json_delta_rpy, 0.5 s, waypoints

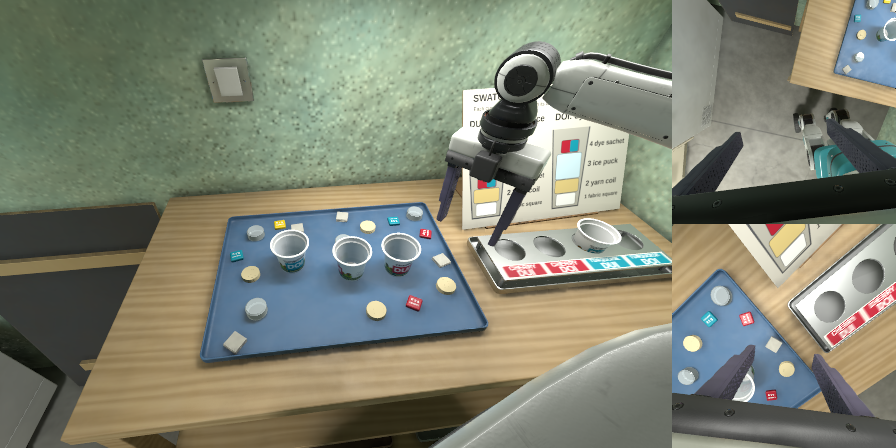R 386 -441 114, -1 -1 -100, -94 -35 1, 87. L 342 278 426, 0 0 -100, 0 -100 0, 128. Base. Head -28 43. Camera 143 -39 493, 65 -34 -68, -47 -88 0

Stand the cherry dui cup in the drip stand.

{"right": {"position": {"x": 43.3, "y": 110.8, "z": -20.3}, "rotation": {"roll": 0.3, "pitch": -0.4, "yaw": 4.0}}, "left": {"position": {"x": -0.3, "y": 0.3, "z": -0.2}, "rotation": {"roll": -0.1, "pitch": 0.0, "yaw": 0.0}}, "head": {"pan": 0.1, "tilt": 0.0}}
